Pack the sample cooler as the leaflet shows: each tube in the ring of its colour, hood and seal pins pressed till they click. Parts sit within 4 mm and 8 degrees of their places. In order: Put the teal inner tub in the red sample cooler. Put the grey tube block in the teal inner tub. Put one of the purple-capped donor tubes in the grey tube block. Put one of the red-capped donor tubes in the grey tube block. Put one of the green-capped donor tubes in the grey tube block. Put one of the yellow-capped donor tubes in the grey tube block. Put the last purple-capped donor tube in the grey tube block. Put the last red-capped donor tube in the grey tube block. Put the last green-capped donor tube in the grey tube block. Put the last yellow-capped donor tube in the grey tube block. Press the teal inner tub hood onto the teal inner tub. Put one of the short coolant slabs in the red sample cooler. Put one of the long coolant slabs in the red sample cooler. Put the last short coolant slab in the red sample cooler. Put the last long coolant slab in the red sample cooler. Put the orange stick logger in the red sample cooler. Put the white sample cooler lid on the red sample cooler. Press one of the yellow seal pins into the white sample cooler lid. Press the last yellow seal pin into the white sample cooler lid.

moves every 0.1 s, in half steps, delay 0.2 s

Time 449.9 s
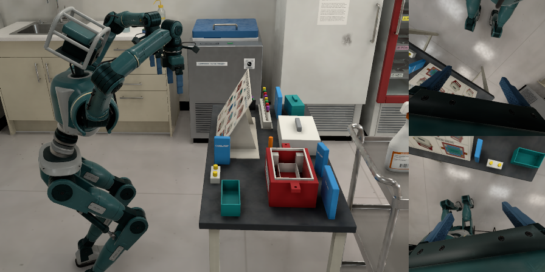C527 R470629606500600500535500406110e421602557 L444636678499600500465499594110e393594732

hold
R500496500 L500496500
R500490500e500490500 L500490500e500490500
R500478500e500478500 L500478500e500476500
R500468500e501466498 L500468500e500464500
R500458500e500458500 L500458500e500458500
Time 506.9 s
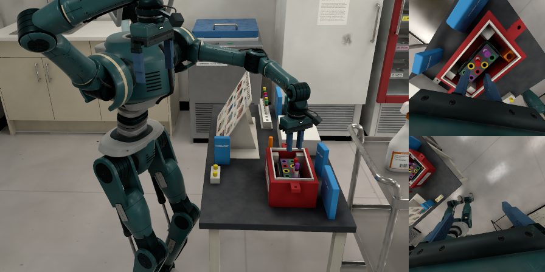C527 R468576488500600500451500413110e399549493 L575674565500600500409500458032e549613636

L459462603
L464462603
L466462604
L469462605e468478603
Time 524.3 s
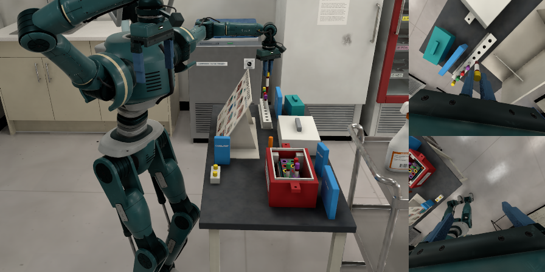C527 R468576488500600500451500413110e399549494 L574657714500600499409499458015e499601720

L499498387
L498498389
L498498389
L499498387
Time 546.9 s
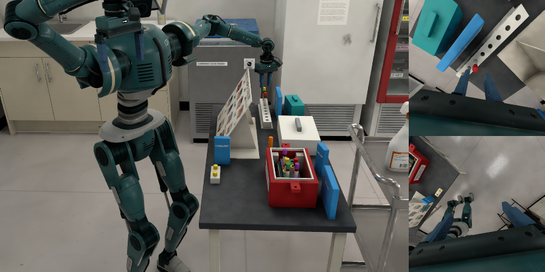C527 R445576509500600500437500422110e377549526 L576682738499600500410499457032e505600737

hold
L500500500
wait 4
L499500497
hold
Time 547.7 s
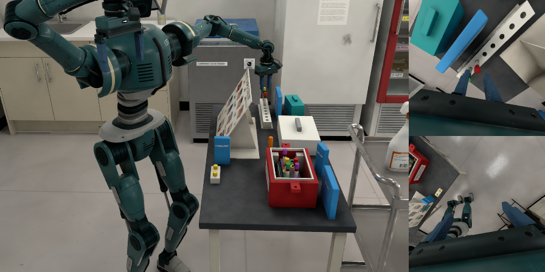C527 R445576509500600500437500422110e377549526 L576684739500600500410500457032e506601736

hold
hold
L500518500
L500536500
L500542500
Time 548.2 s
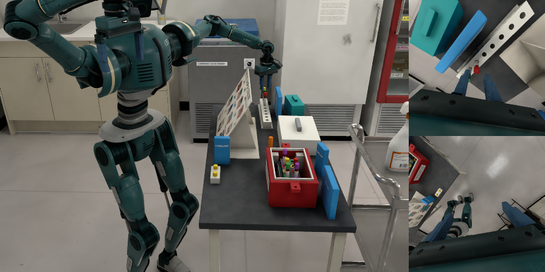C527 R445576509500600500437500422110e377549526 L576684738500600500410500457032e506600736

L503536499
L500520500
hold
L500500500
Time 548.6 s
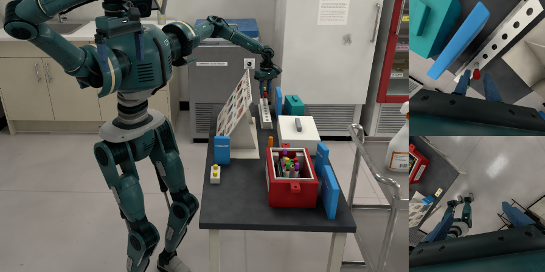C527 R445576509500600500437500422110e377549526 L576692739500600500410500457032e509601735

hold
hold
hold
L500500500499500502493
Le498508504
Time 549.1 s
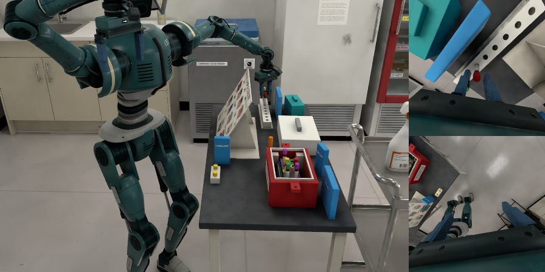C527 R445576509500600500437500422110e377549526 L576693738500600500410500457032e510602735

hold
L499500502500500500493
hold
L500500500500500500493
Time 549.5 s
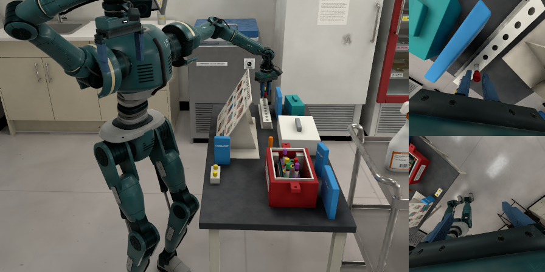C527 R445576509500600500437500422110e377550526 L576693738499600500410499457025e509603735

hold
hold
L500490500500500500494
L500470500
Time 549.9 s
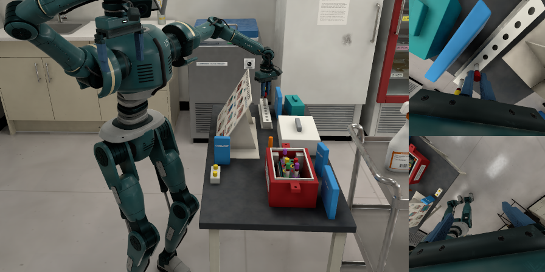C527 R445576509500600500437500422110e377549526 L576693739499600500410499457015e509603735

L499450502
L498436499
L498432499
L500430500500500500500
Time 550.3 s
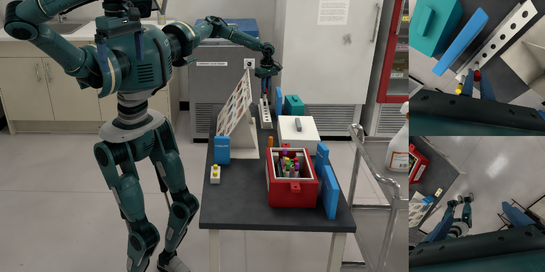C527 R445576509500600500437500422110e377549526 L576685739499600500410499457015e507602736

L500430500
L500430500e481498506
L500430496
L500428487
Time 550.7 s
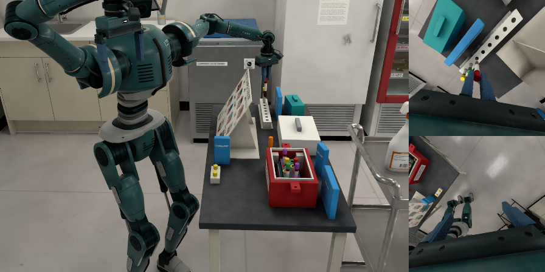C527 R445576509500600500437499422110e377549526 L576671738500600500410500457015e503599738

L498436459
L499450426
L500468399
L499484387e519508494
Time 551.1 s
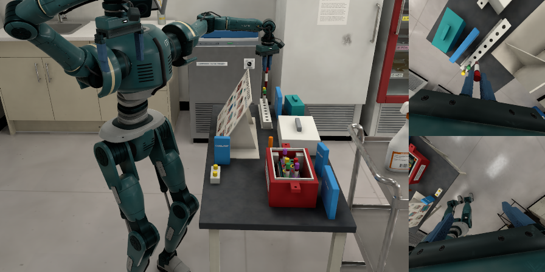C527 R445576509500600500437499422110e377549526 L576657733500600500410500457015e500598738

L498494385
L498496385
L498496385
L499496383498500499500
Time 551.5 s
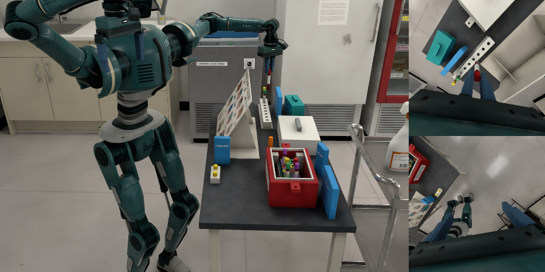C527 R445576509500600500437500422110e377550526 L575653710499600500410500457015e504599737

L499496383
L498494385
L498494385
L498496385
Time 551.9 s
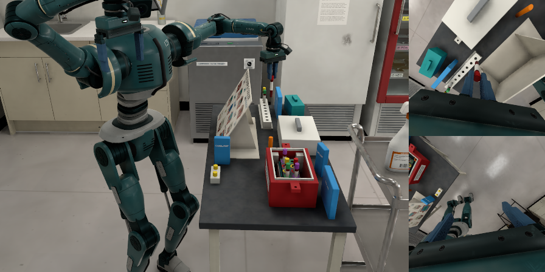C527 R445576509500600500437499422110e377549526 L574652685500600500410500457015e513599733

L496496384
L496494384
L499494383
L499496383e564510427
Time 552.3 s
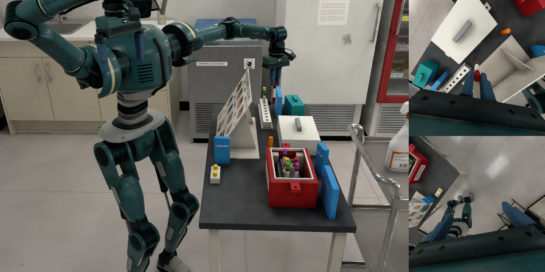C527 R445576509500600500437499422110e377549526 L573651661499600500410499457015e527602723

L498496385e560506421
L498496385e555506413
L498494385e550504411
L498494385
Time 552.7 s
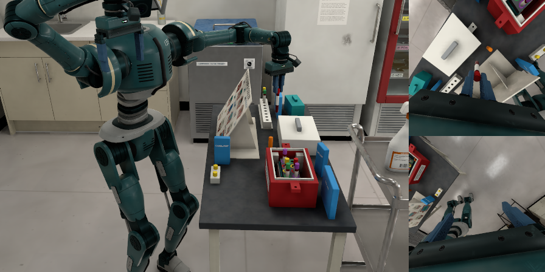C527 R445576509500600500437499422110e377549526 L573650637499600500410500457015e540604708

L498494385
L498496385
L498496385
L496496384498500499500
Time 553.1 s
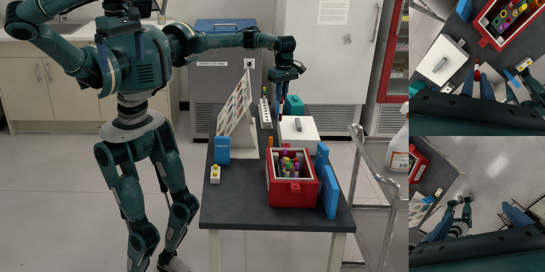C527 R445576509500600500437500422110e377550526 L572649613499600500410500457015e550605687

L496496384
L498498385
L497508391
L497524400
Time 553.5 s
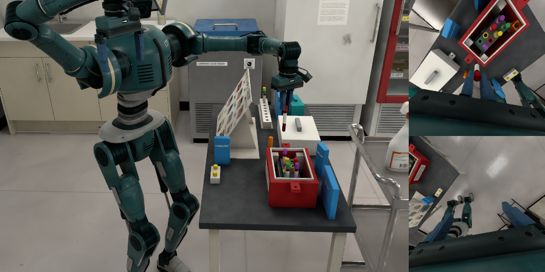C527 R445576509500600500437499422110e377550526 L571648589499600500410500457015e553605664

L500538424
L501544458
L503534486
L501516498
